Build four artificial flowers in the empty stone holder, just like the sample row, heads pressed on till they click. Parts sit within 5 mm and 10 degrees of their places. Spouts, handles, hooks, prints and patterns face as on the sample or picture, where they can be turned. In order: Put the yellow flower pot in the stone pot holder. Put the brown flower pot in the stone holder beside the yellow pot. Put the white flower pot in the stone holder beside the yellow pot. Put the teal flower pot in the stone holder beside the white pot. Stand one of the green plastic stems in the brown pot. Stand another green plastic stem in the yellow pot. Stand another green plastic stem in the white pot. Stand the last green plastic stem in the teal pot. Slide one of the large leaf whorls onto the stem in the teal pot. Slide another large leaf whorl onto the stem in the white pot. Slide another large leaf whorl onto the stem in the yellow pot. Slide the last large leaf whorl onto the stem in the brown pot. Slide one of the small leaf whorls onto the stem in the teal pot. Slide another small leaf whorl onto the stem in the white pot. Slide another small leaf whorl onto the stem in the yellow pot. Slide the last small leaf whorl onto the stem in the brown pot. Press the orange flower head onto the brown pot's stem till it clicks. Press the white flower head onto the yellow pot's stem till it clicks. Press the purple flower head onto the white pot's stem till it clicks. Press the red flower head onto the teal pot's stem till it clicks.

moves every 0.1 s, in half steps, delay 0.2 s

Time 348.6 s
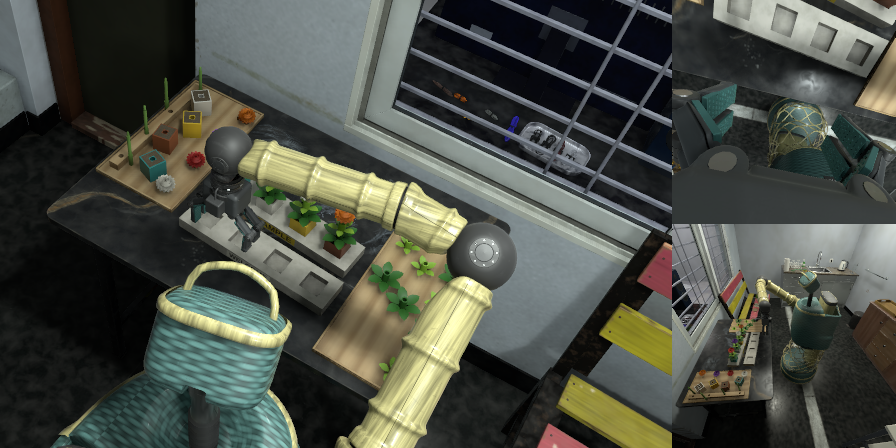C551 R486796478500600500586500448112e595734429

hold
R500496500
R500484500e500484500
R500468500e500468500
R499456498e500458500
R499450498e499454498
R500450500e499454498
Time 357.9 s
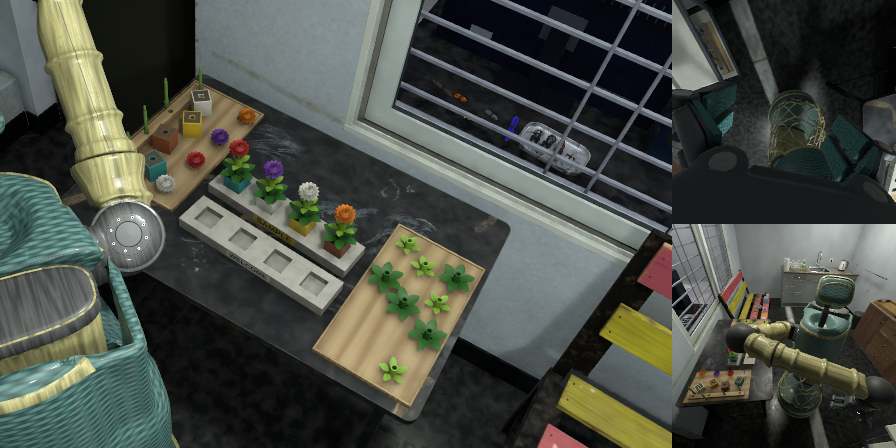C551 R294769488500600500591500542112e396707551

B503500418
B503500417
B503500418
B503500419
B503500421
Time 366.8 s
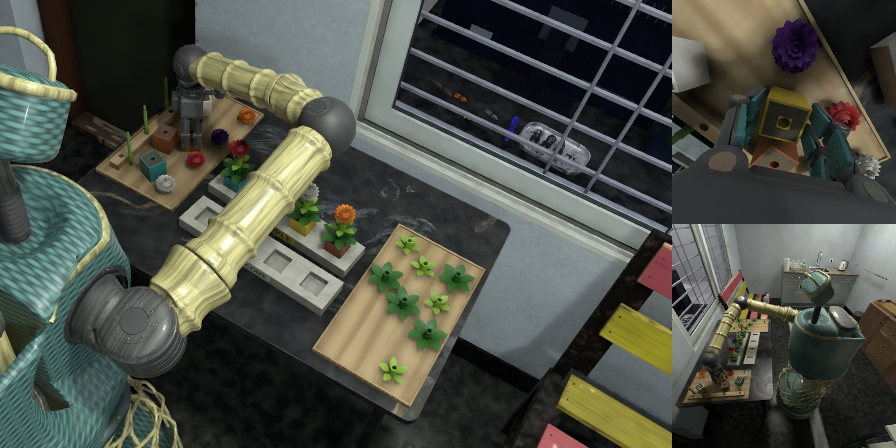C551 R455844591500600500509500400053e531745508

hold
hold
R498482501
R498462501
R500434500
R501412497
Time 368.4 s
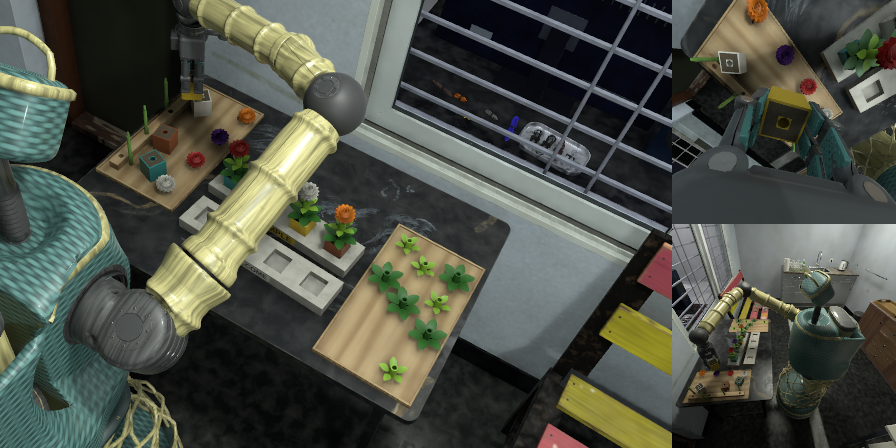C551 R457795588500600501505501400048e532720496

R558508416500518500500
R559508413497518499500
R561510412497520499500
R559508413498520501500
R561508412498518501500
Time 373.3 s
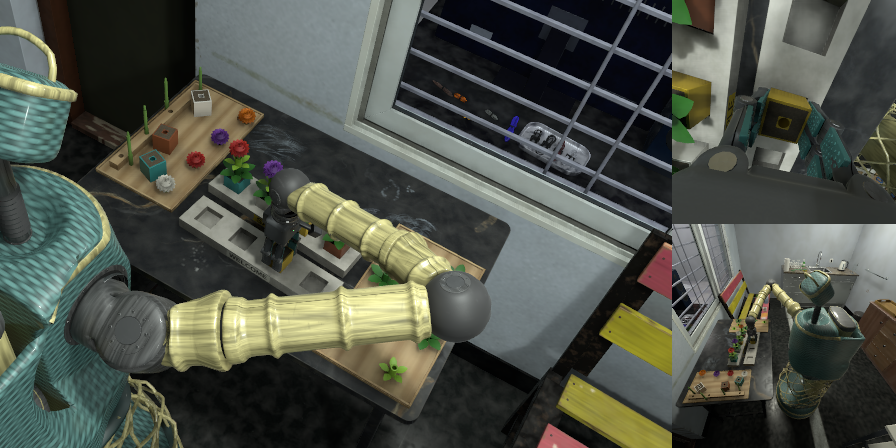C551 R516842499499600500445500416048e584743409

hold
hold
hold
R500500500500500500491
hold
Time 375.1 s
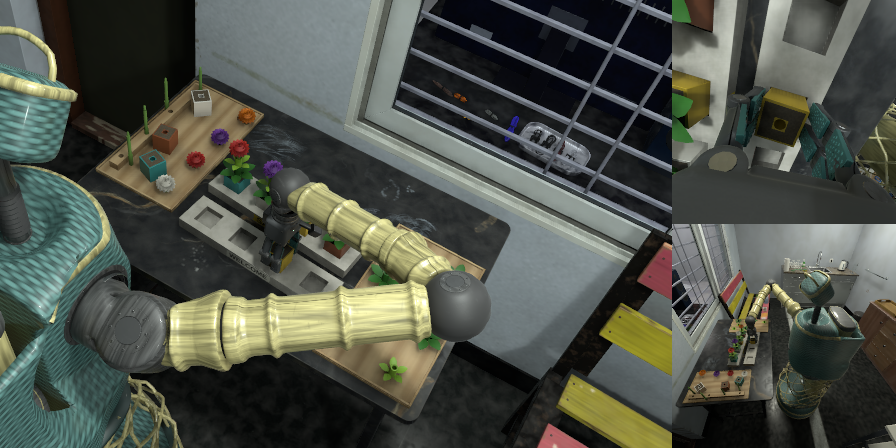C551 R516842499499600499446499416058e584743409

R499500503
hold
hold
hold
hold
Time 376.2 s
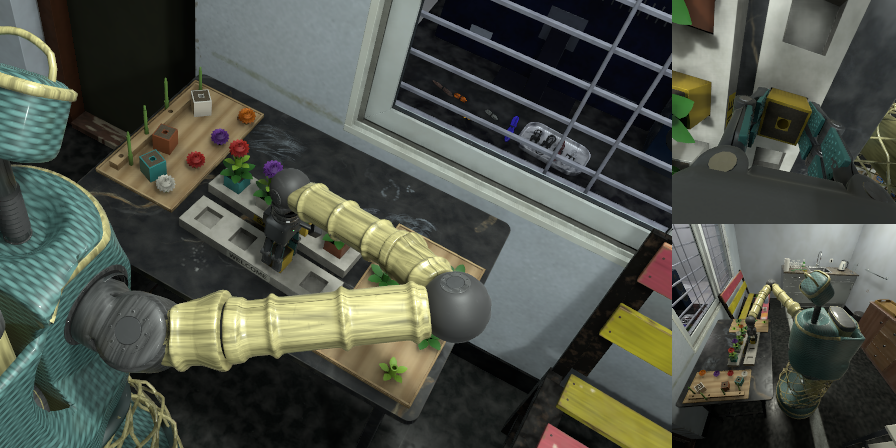C551 R516842499499600500445500416049e584743408

R498476501500500500504
R497470499
R498470501500500500500
R500472500
R500476500
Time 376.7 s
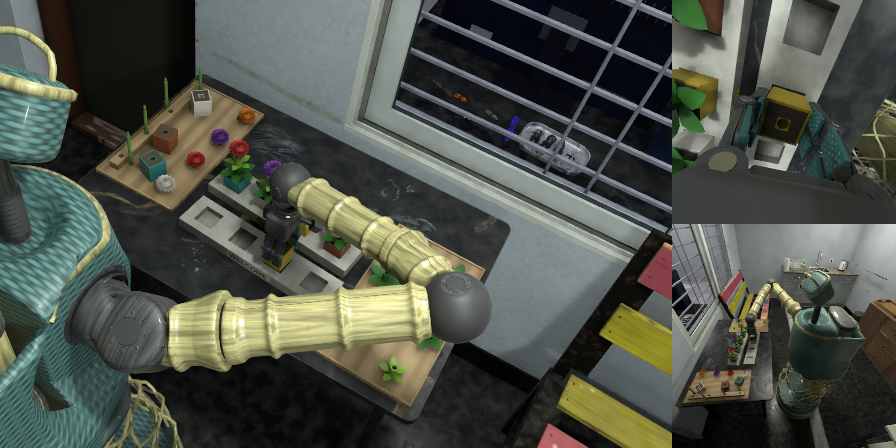C551 R516836499499600500445500416049e584741407

R498484501
R498494501
hold
hold
hold
R500506500505498496500
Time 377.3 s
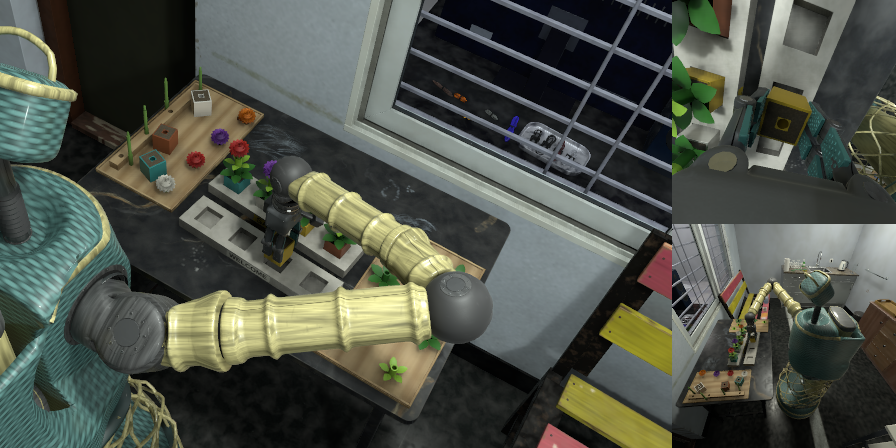C551 R516833499499600500445500416049e583739406

R502512499509498491500
R501512497507498492500
R499512498
R498514501500500500500
R498512501
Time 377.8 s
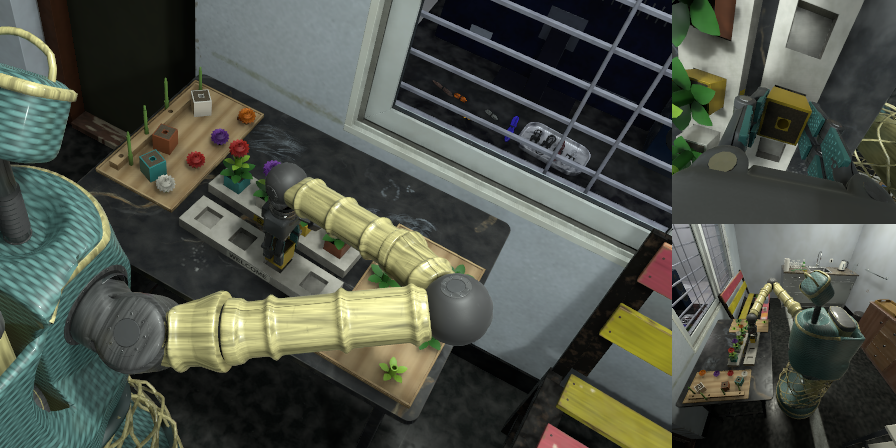C551 R516835498504600505447506416049e583739405

R500512500
R500514500
R498514501
R498516501
R500514500
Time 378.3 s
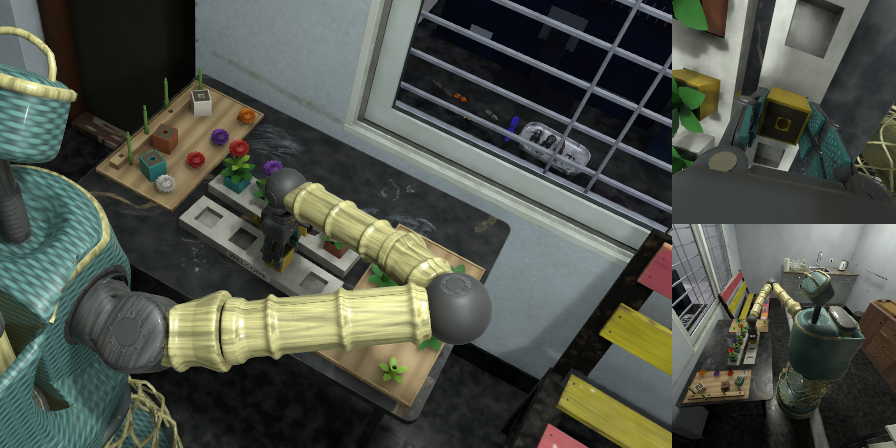C551 R516839498503600504447506416049e584741407

R500510500
hold
hold
R500502500500500500513
hold
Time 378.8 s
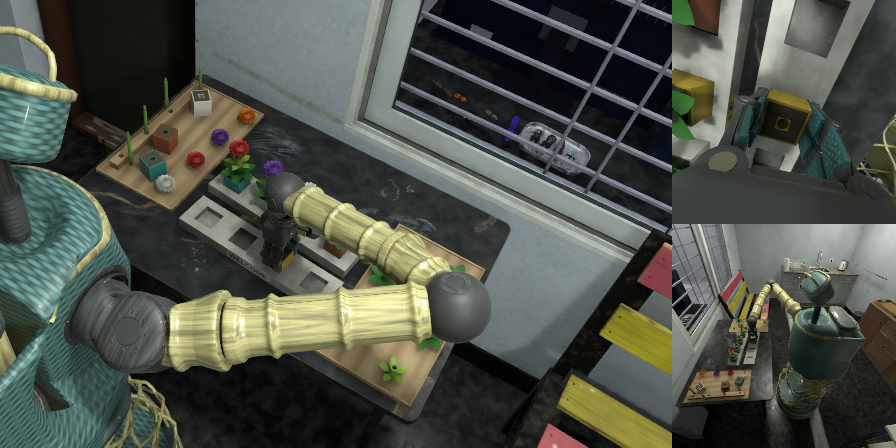C551 R516842498503600504447506416049e584742408

hold
hold
R498498501
hold
hold
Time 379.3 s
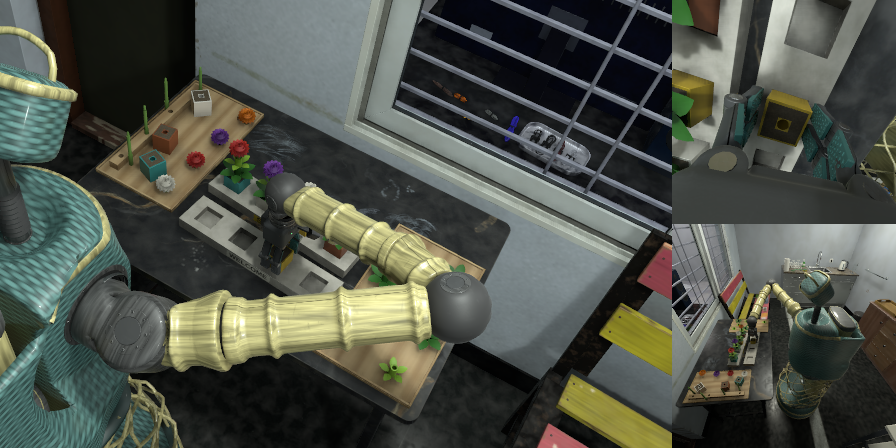C551 R516842498503600504447505416063e584742408

hold
R500484500
R498464501e499492487
R497438499e496482478
R497418499e493474475
R498406501e492470473
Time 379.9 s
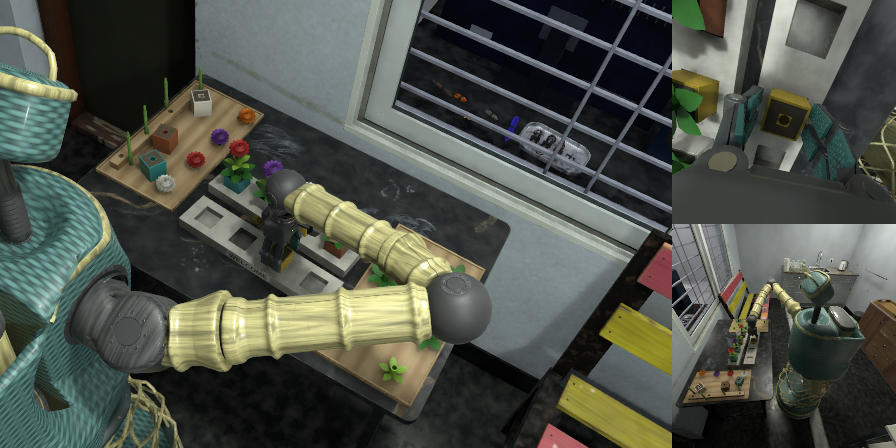C551 R516838499503600505447506416063e584741407

R498400501e490468474
R495400504498498501500
R490406511498496501500
R474426530497496499500
R456450549497494499497
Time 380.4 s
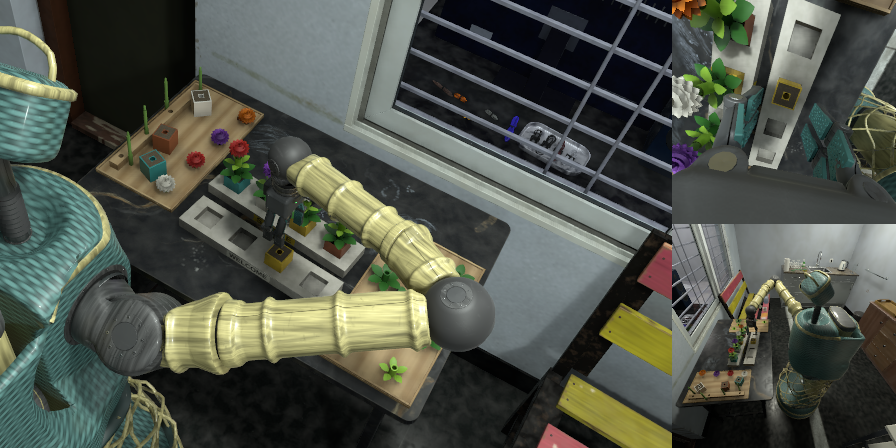C551 R516813499503600505447506415063e581733399

R441478567498492501500
R433498575498492501500
R431508576498492501500e468470616
R430510577499492503500
R430510577499494503500
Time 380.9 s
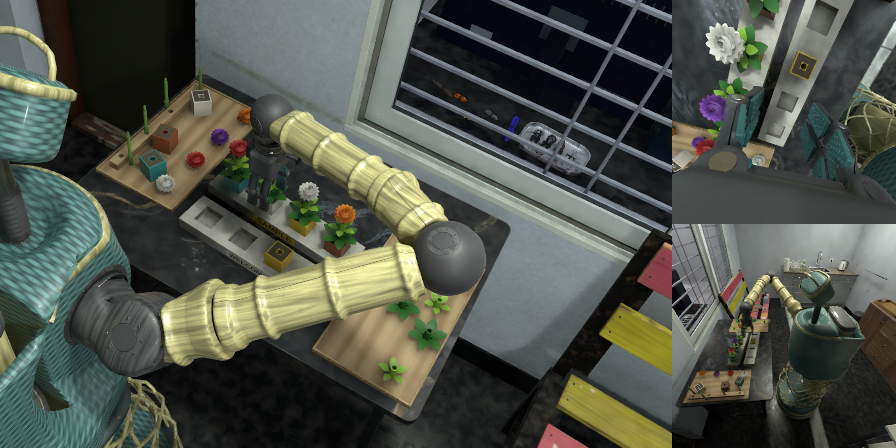C551 R504802513503600503452504412060e575718419

R430510578501494502500
R430512578501492502500
R431512576501492502500
R431510576501492502500
R432510577499492503500
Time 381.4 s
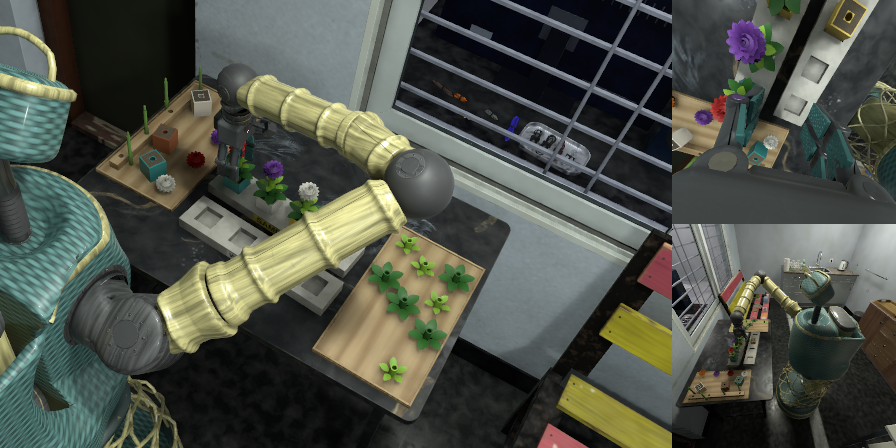C551 R483805536502600501459502409060e560713455

R432516577499492503500e450516591
R431520576501492502500e448520588
R434528572501494502500
R438536571500496500500
R440546570
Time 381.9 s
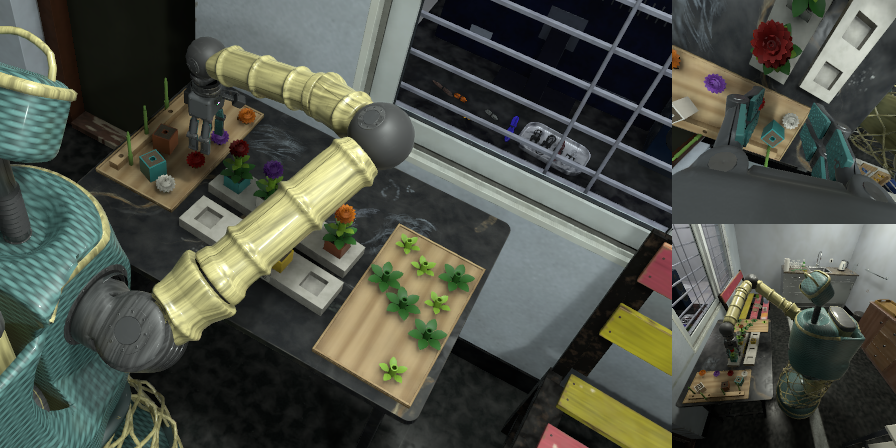C551 R466808555501600500466500406060e548715476

R441552567
R442556566503500501500
R443558564
R446558560
R453552555
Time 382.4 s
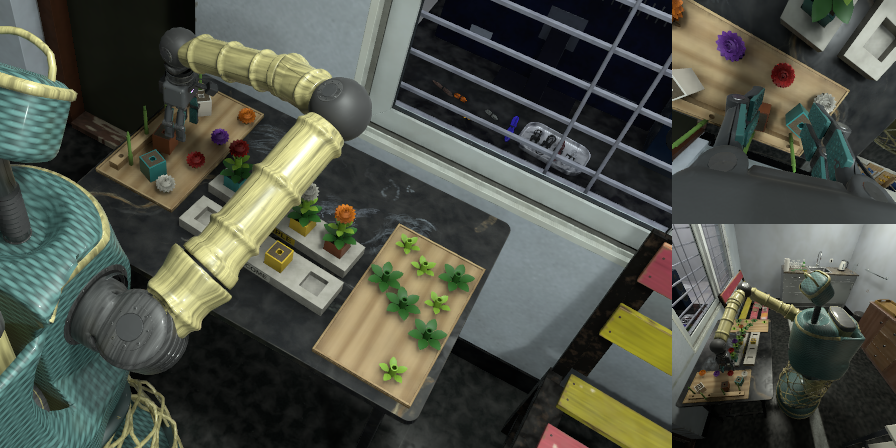C551 R450820574501600499468499405060e532723498

R466540542
R478526528
R491514513
hold
hold
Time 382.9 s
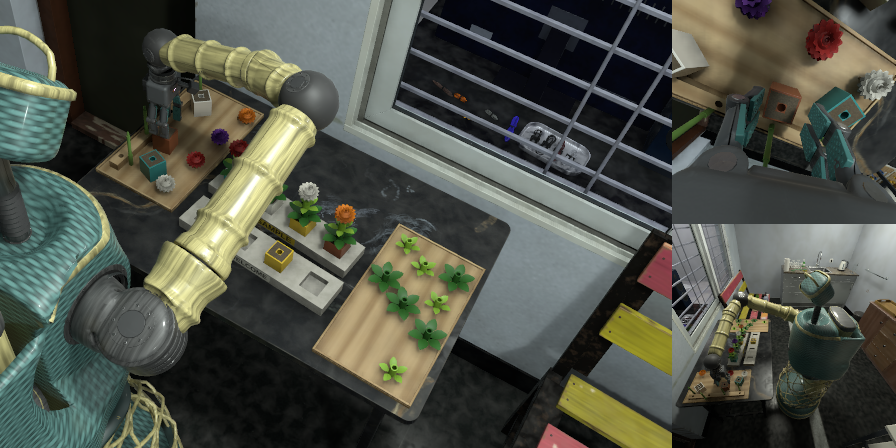C551 R438832587501600499468499405060e520732510

hold
hold
R500508500
R500516500
R500524500
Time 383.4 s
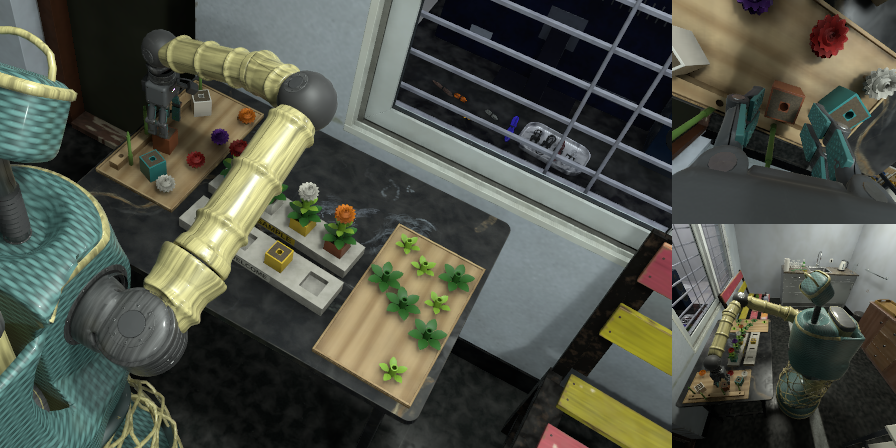C551 R438833588500600500468500405060e519733511

R500526500
R500526500
R500524500
R500522500
R500518500
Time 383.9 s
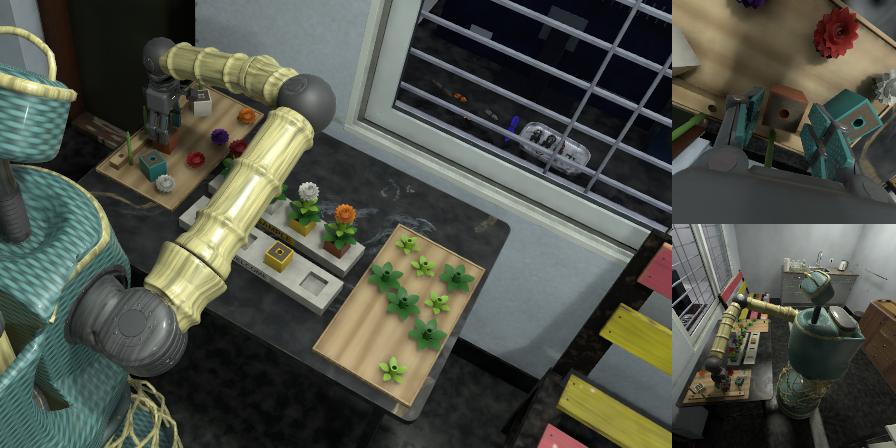C551 R438839588500600500468500405060e519736512

R500510500
R500504500
hold
R499500498500502500479
hold
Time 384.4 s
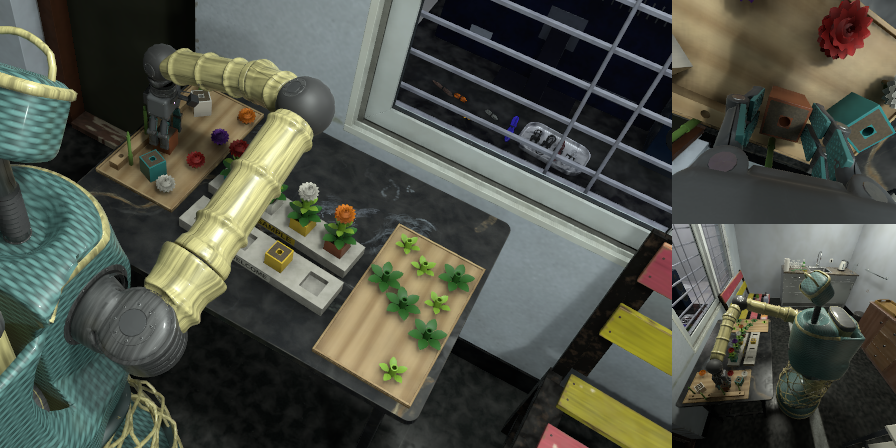C551 R439843588500600500468500405060e519738513

hold
hold
hold
hold
R498482501
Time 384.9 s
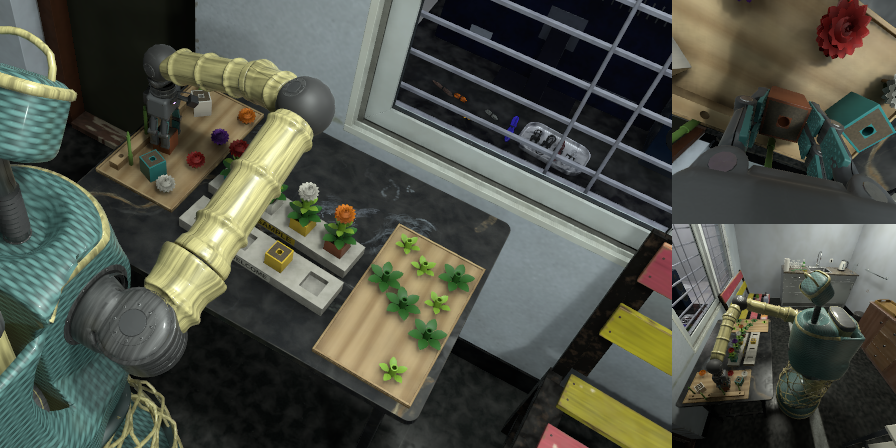C551 R439843588500600500467500406048e519738513

R500462500
R500436500
R500416500
R500400500
R502398499
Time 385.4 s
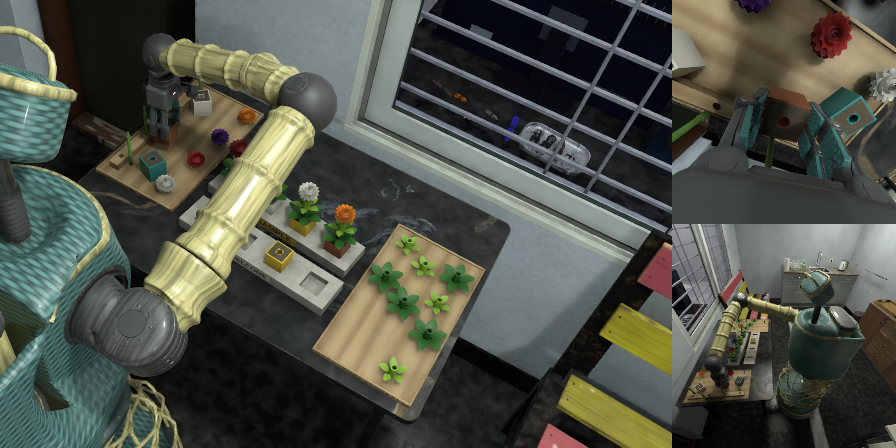C551 R438833588500600500467500406048e520734511

R500396500
R499398498
R501404497
R506414493
R521440479500502500500
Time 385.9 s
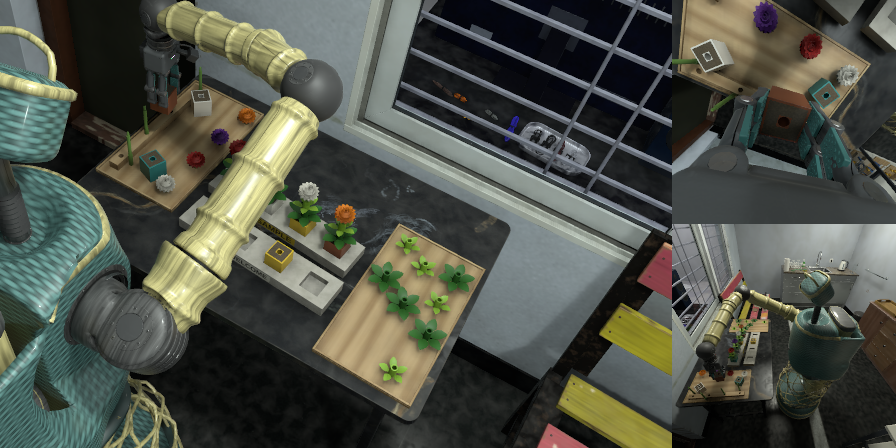C551 R439805588500600500467500406048e520721505

R538468463500504500500
R555490444498504501500
R568502431498504501500
R572506427500504500500
R574506426500506500500
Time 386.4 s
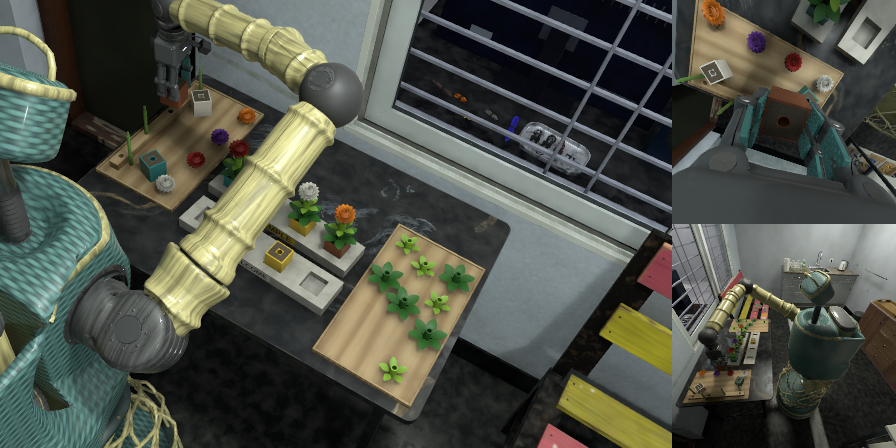C551 R448794578500600500464500407048e528713495

R574506426498506501500
R574506426497506499500
R572506427497506499500
R572506427
R574506426499504498500
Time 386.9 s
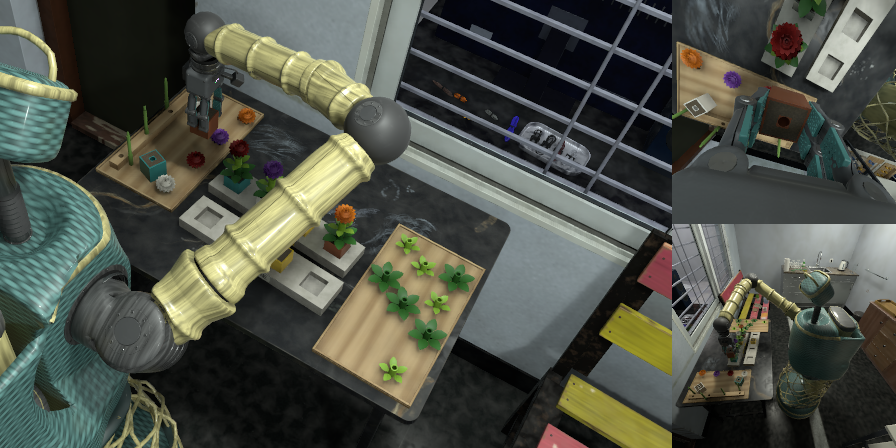C551 R468796557500600501459500409048e548712474

R574506426499506498500
R571506425498506501500
R571506425498506501500
R574506426499506498500
R574506426499506498500
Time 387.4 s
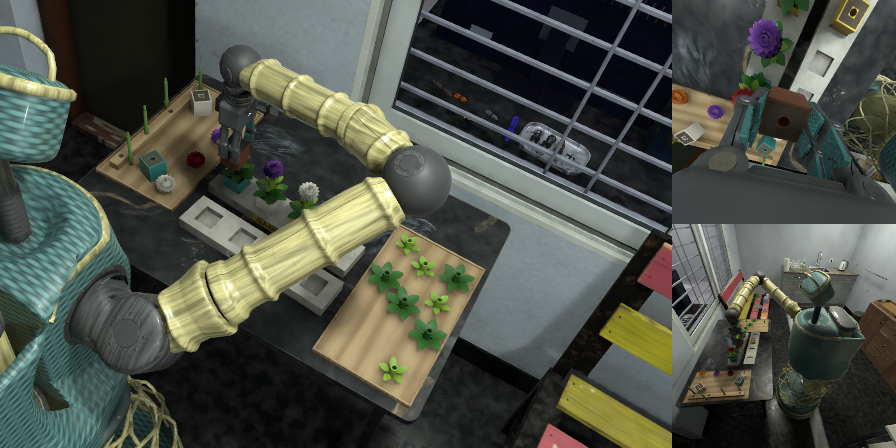C551 R488798536499600500455500411048e564714450

R572506427
R574506426497504499500
R576506425497506499500
R574506426499506498500
R570504428499506498500
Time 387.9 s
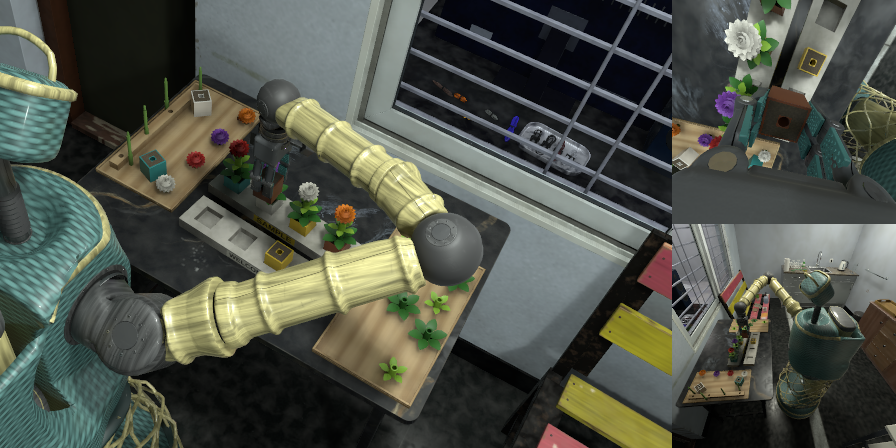C551 R508799515500600500451500413048e576721421

R569506431499506498500
R560516439e516558411
R553530447497504499500
R547554454
R543574460
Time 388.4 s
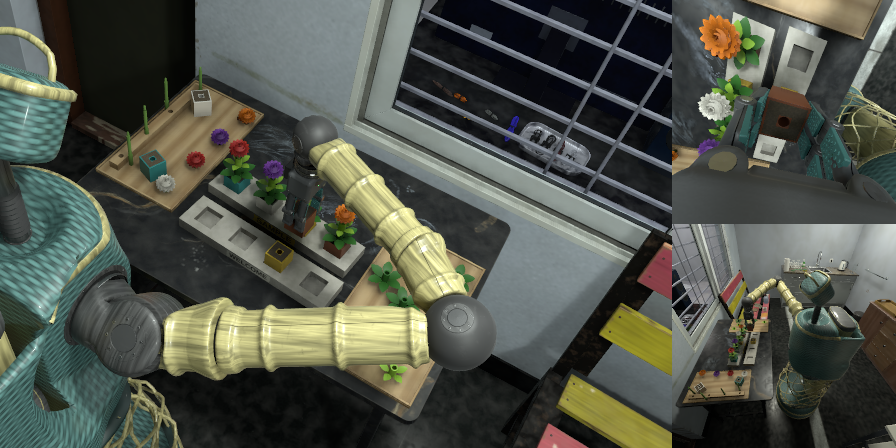C551 R527804495500600500446500416048e582738388

R536582464
R530578469
R520558477
R513538485
R506516495
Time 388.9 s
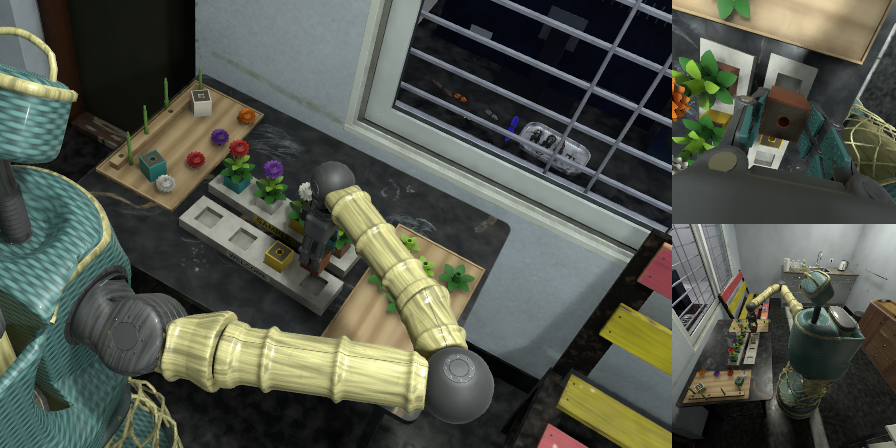C551 R536823486500600500446500416048e583750378

R502504499
hold
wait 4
R498496501
hold
R498498501
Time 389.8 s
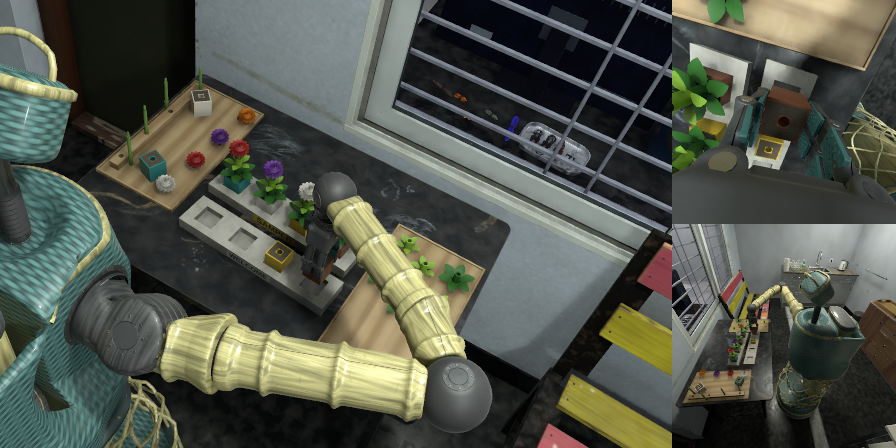C551 R538826485500600500446500416048e583753375

hold
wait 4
R498514501500502500505
R498530501
R498536501
R498536501
